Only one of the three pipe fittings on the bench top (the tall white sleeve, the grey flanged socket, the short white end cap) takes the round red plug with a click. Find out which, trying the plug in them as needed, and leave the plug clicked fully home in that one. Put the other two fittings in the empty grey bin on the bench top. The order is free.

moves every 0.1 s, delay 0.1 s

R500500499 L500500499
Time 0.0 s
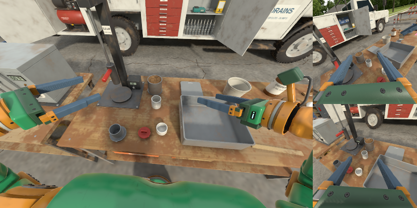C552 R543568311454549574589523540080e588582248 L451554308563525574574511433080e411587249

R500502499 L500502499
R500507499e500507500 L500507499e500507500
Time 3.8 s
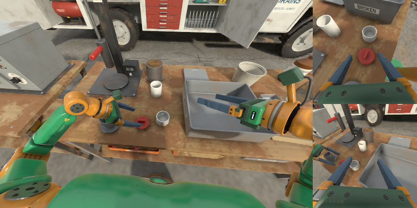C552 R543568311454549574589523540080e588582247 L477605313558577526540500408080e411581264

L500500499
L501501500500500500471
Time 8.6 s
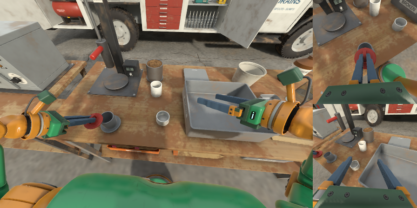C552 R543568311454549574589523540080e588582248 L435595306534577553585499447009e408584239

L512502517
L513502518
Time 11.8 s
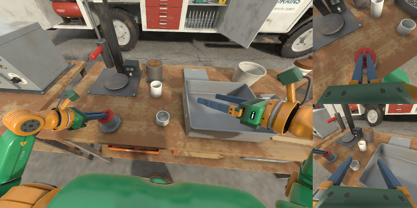C552 R543568311454549574589523540080e588582248 L441602315534576556585501447009e408584241

hold
hold
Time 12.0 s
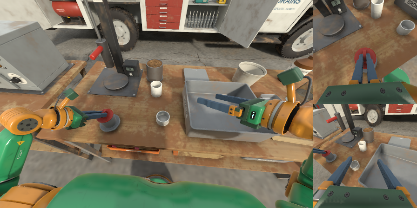C552 R543568311454549574589523540080e588582247 L441601315534576556585501447009e407583241

hold
hold
L500503499
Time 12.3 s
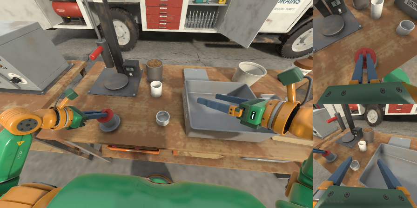C552 R543568311454549574589523540080e588582248 L441601315534576556585501447009e407583241

L500506499
L500505499
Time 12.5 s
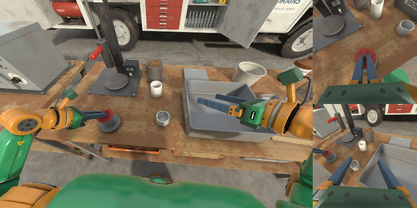C552 R543568311454549574589523540080e588582247 L441602315534576556585501447009e408584241

hold
hold
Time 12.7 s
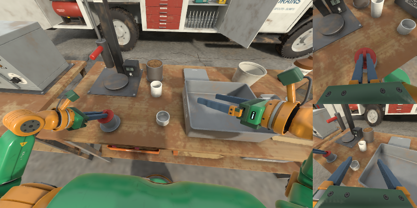C552 R543568311454549574589523540080e588582248 L440603316534576556585501447009e408584241

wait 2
L501500499
hold
L500500498
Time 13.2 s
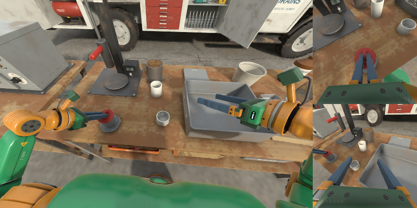C552 R543568311454549574589523540080e588582248 L441603316534576556585501447009e408584241

hold
L500500499
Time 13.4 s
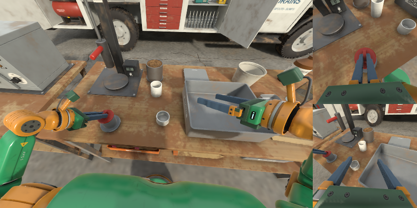C552 R543568311454549574589523540080e588582248 L440603315534576556585500447009e408585240

R499501500 L500501499500500500540
R495504506500500499500 L500500499500500500540
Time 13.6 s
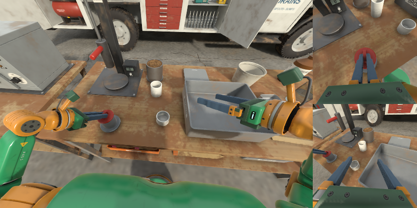C552 R543569311454549574589523540080e588582248 L440604316534576556585500447021e408585241

R489508513499501498500 L500499499500500500540
R481512522499501496500 L500498500500500500537
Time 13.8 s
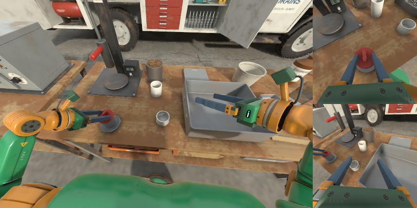C552 R540570314455551574589522539080e588581250 L440603316534576556585500447050e408584241

R475516529499501495500 L500497500
R472518532499501494500 L500491499
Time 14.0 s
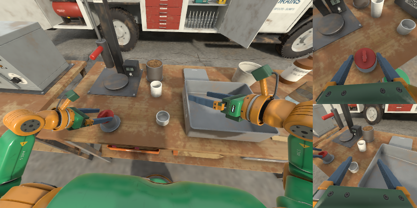C552 R535574321458553573590520538080e586580256 L440603316534576556585500448080e408584241

R471518533499502494500 L500483499
R471519534499502494500 L500473498
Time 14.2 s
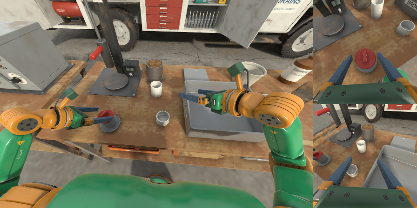C552 R529578329461556573592516536080e581581264 L440599315534576556585500448080e407582242

R471519533499501494500 L499465496
R472518533499501494500 L497461492
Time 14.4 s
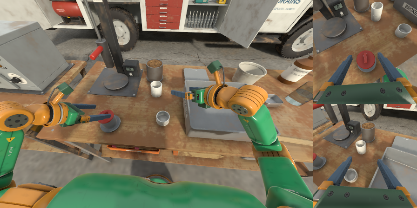C552 R523583336465559572593512535080e574581270 L440592315534576556585501448080e405578245

R472518534499502495500 L494462488
R471518534499502495500 L491466483
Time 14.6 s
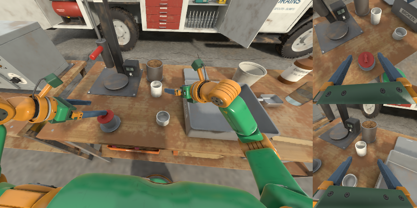C552 R517587344468562572594509534080e567581275 L439584312534576556585501447080e403574247

R472518533500501494500 L490471480500500499500
R474517532500501494500 L491478482
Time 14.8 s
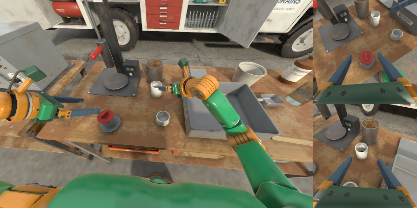C552 R511591352472564571594505533080e560579280 L436577308534576556585501448080e402572248

R476516530500501495500 L493486486e498494498
R482512522500501497500 L497493491e498496496
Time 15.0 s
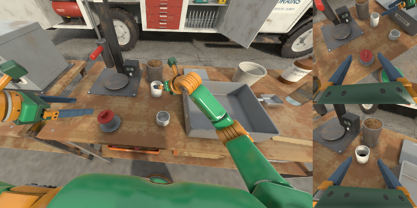C552 R505595359475566571595502532080e552577283 L434574305534576556585500448080e402571247

R488507514500501498500e483489507 L500498496
R495503507e493492504
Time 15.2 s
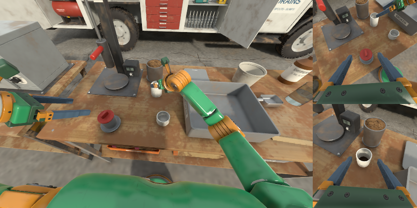C552 R502597362477567570595500531080e549575284 L434574305534576556585500447080e402571247

Re498496502
hold
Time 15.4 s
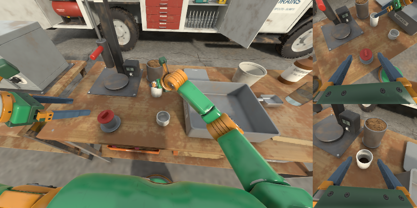C552 R502597363477567570595500531080e548574285 L434574305534576556585500447080e402571247

hold
hold
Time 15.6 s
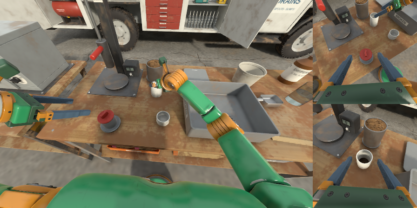C552 R502597363477567571595500531080e548574285 L434574305534576556585500447080e402571247

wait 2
R501500498
hold
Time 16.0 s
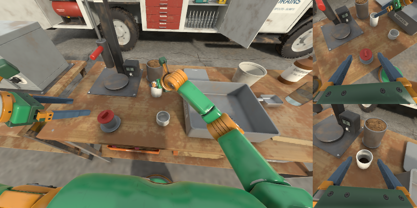C552 R502597363477567571595500531080e549574285 L434574305534576556585500447080e402571247

hold
hold
R500505503
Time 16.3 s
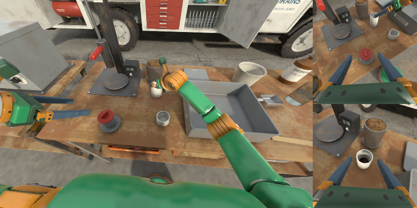C552 R502597363477567571595500531080e549574285 L434574305534576556585500447080e402571247

R498513507
R496520511e491496502
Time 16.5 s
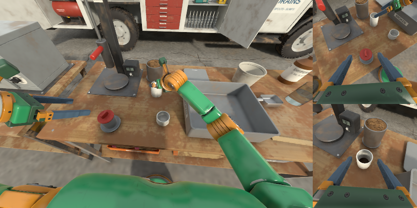C552 R502599364477567571595500531080e547574285 L434574305534576556585500447080e402571247

R495523513
R497520513
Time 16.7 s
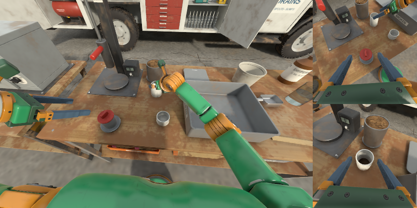C552 R500604367477567571595500531080e545573285 L434574305534576556585500447080e402571247

R497517510
R497513507
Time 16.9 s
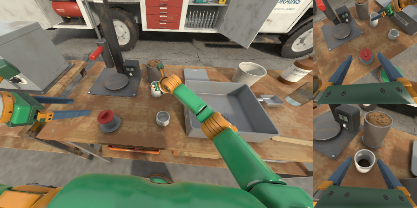C552 R500609370477567570595500531080e541573285 L434574305534576556585500447080e402571247

R498510505
hold
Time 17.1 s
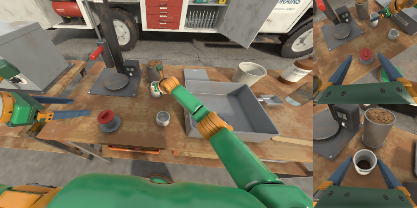C552 R499612371477567570595500531080e539572285 L434574305534576556585500447080e402571247

hold
hold
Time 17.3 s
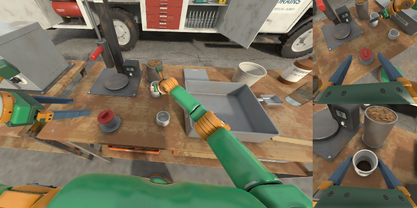C552 R499612372477567571595500531080e538572285 L434574305534576556585500447080e402571247

hold
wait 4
R502500498500500499460
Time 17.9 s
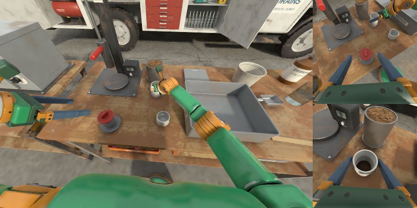C552 R499612372477567571595500531080e538572285 L434574305534576556585500447080e402571247

R502500498500500499460
R501499498500500500460
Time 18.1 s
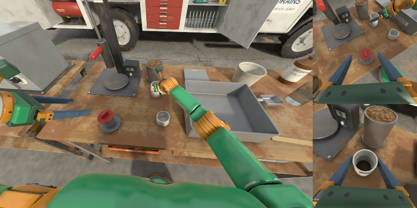C552 R499613372477567571595500531069e538572285 L434574305534576556585500447080e402571247

R501499498500500501490
R501493498501500500490
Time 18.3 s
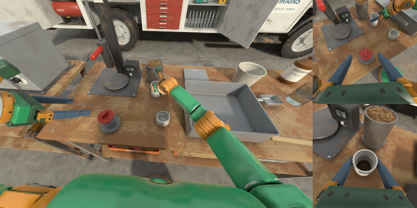C552 R499612372477567570595500531069e538572285 L434574305534576556585500447080e402571247

R501482498501500500490
R501469498500501500500
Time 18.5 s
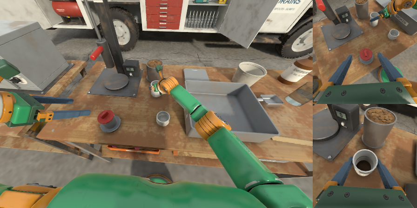C552 R499609372477567571595500531069e539571285 L434574305534576556585500447080e402571247

R501456498500502500500
R504448498500504500500
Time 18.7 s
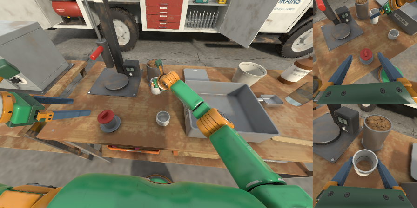C552 R499600372478567571595500530069e540567287 L434574305534576556585500447080e402571247

R508446498501504500500
R518453495501504500500
